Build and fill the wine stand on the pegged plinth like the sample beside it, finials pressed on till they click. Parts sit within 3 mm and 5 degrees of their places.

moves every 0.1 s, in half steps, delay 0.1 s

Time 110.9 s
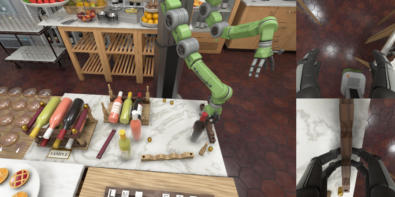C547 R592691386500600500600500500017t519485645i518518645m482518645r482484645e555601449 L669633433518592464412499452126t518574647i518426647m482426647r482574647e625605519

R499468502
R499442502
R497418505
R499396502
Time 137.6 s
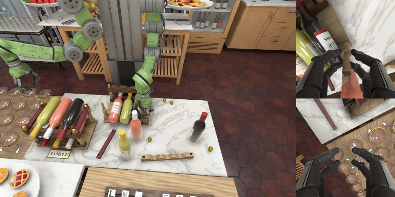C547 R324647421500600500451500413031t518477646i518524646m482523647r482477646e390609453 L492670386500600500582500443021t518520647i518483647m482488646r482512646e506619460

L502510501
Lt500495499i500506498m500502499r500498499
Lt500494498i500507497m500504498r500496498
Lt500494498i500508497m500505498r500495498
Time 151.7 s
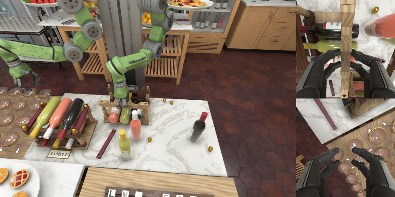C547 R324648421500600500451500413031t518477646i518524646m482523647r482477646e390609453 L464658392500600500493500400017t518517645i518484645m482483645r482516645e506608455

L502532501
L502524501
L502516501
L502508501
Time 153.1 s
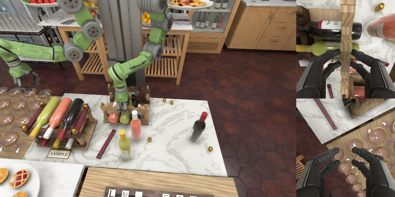C547 R324648421500600500451500413031t518477646i518524646m482523647r482477646e390609453 L464665392500600500493500400022t518519645i518481646m482481646r482519646e506611456

L502484501i500499500m500499500r500501500
L500468502t500501500i500498500m500498500r500502500
L497450495500494500500r500501500
L490440484500488500500t500501501i500497500m500498500r500503500
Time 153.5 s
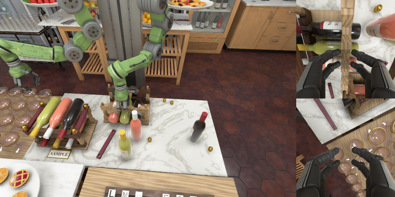C547 R324648421500600500451500413031t518477646i518524646m482523647r482477646e390609453 L464661392500600500493500400026t518521645i518479646m482479646r482521646e506610456

L476452461500476500500t500502502i500497501m500498501
L463476443500468500500m500498501r500503501
L459494434500462500500t500502501m500498501
L461502436500460500500i500499500
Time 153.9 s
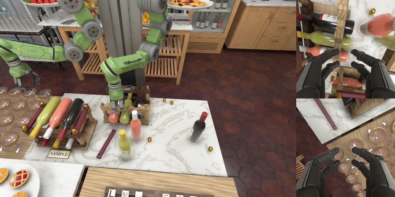C547 R324647421500600500451500413031t518477646i518524646m482523647r482477646e390609453 L458654383500600500511500401031t518523647i518477646m482477647r482523646e501607447

L464504441498460500500i500499500m500499500
L465504445498462500500
L466508449498462500500
L468512448498462500500
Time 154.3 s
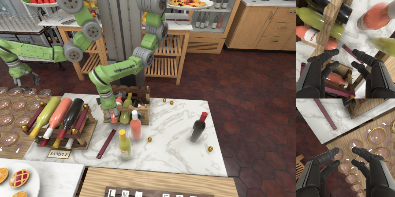C547 R324648421500600500451500413031t518477646i518524646m482523647r482477646e390609453 L451655370501600500538500408032t518524647i518476646m482476647r482524647e493608435

L469520452498462500500
L472526454499462502500
L475534457499460502500
L478542462498460500500
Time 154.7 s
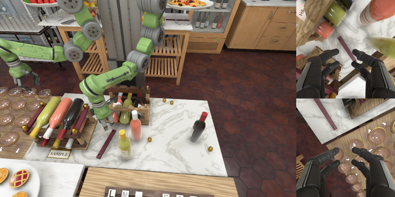C547 R324648421500600500451500413031t518477646i518524646m482523647r482477646e390609453 L444660360501600501562500421032t518524647i518476646m482476647r482524647e486608425

L482552470498462500500
L486560479499462502500
L492568485499462502500
L496572493498462500500
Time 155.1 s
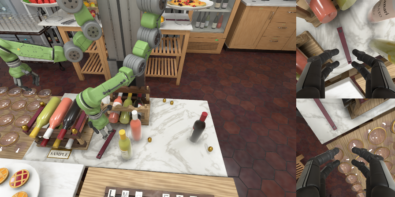C547 R324648421500600500451500413031t518477646i518524646m482523647r482477646e390609453 L440671353501600501581500442032t518524647i518476646m482476647r482524647e482610418

L500568498498466500500
L502560501497472503500
L502546501499480502500
L503534503498486500500
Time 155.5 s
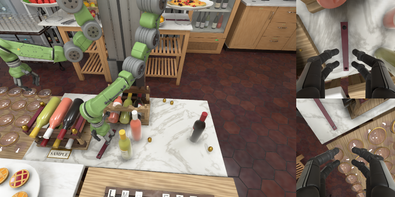C547 R324648421500600500451500413031t518477646i518524646m482523647r482477646e390609453 L440684352500600500592500462032t518524647i518476646m482476647r482524647e481612417

L502516501
L503506503
hold
hold
L500520502500500502500
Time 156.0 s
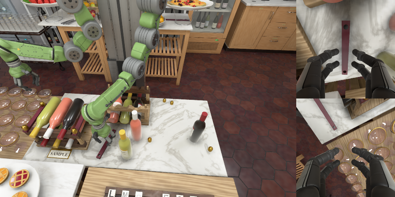C547 R324648421500600500451500413031t518477646i518524646m482523647r482477646e390609453 L440688353501600500594499466032t518524647i518476646m482476647r482524647e481613417

L500542502t500498500i500502500m500503500r500497500
L500546502t500496499i500505499m500506499r500494499
L500532502t500487496i500517495m500518494r500482494
L502516501t500497499i500503499m500504499r500496499
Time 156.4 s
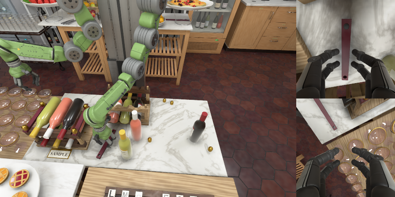C547 R324648421500600500451500413031t518477646i518524646m482523647r482477646e390609453 L439694353500600500594500466029t518522647i518477646m482478647r482522647e480613415

Lt500503501i500497501m500496501r500504501
L503502503t500505502i500495502m500494502r500506502
Lt500497500i500505499m500506499r500494499
Lt500481492i500527488m500528488r500472488
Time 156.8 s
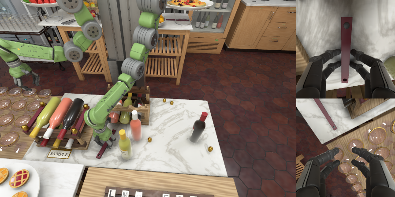C547 R324648421500600500451500413031t518477646i518524646m482523647r482477646e390609453 L439696352500600500594500466024t518519646i518480646m482480646r482519646e480613415

Lt500468482i500544473m500544472r500456472
Lt500466479i500545468m500546466r500454466
Lt500467480i500544469m500545467
Lt500468481m500545468r500455468
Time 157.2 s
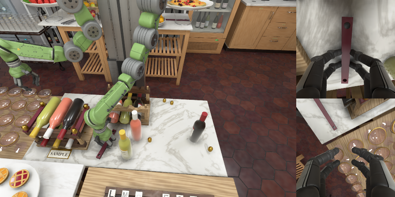C547 R324648421500600500451500413031t518477646i518524646m482523647r482477646e390609453 L439696352500600500594500466015t518516645i518485644m482484645r482515645e480613415

hold
hold
L502488501
L502474501
L502448500500498500500
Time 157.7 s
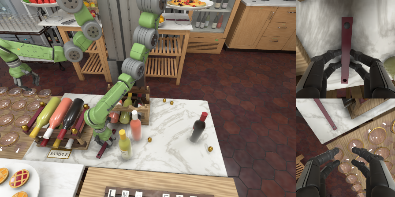C547 R324648421500600500451500413031t518477646i518524646m482523647r482477646e390609453 L439695353500600500594500466015t518516645i518485644m482484645r482515645e480613415

L502426501
L502406500500496500500
L500398502500492500500
L500390500502492500500
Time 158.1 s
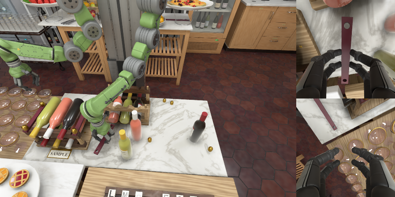C547 R324648421500600500451500413031t518477646i518524646m482523647r482477646e390609453 L439680352500600500595500468015t518516645i518485644m482484645r482515645e481613417

L500390502502492500500
Re500502500 L502390508502492500500e495464495
L501396520502490500500
L498404540502490500500
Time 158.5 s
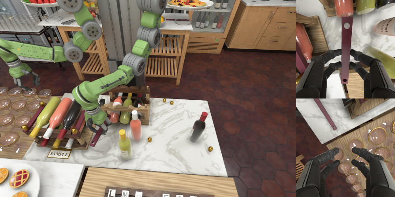C547 R324647421500600500451500413031t518477646i518524646m482523647r482477646e390610453 L439658353500600500596500474015t518516645i518485644m482484645r482515645e481608417

L497418563502490500500
L496438583500490498500
L494458598500490498500
L494480607502490500500
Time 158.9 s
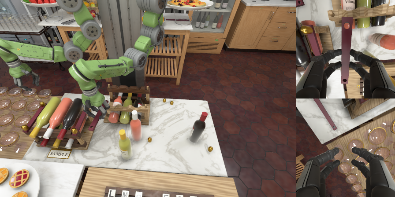C547 R324648421500600500451500413031t518477646i518524646m482523647r482477646e390610453 L438644364499600500598500480015t518516645i518485644m482484645r482515645e483604424

L495492611504490499500
L495498611504492499500
L493500609502492500500
L493506609502492500500
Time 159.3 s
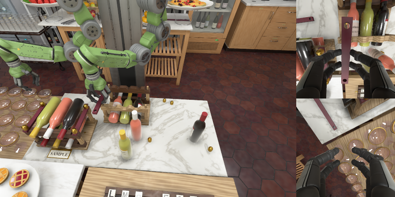C547 R324648421500600500451500413031t518477646i518524646m482523647r482477646e390610453 L436641389500600500599500487015t518516645i518485644m482484645r482515645e488605437

L496512606502492500500
L496520592502494500500
L497526571502494500500
L499530546
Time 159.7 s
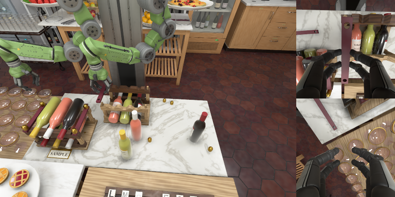C547 R324648421500600500451500413031t518477646i518524646m482523647r482477646e390610453 L435643406500600500600500491015t518516645i518485644m482484645r482515645e495608446

L500528525
L502516510
hold
L502500501
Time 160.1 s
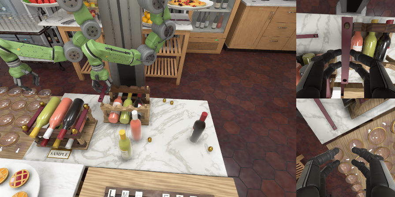C547 R324648421500600500451500413031t518477646i518524646m482523647r482477646e390610453 L434648413500600501600500493015t518516645i518485644m482484645r482515645e497613448

hold
L503502503
L503510505498498500500
L503518505
L503516503
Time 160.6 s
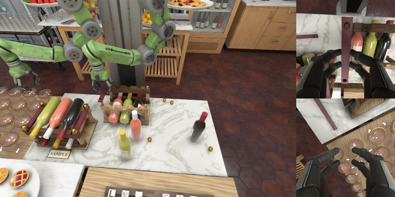C547 R324648421500600500451500413031t518477646i518524646m482523647r482477646e390610453 L435649413500600501600500494015t518516645i518485644m482484645r482515645e497613449

L500510502e502500501
L502506501e502494501
L502506501e502496501
L502506501e502498501
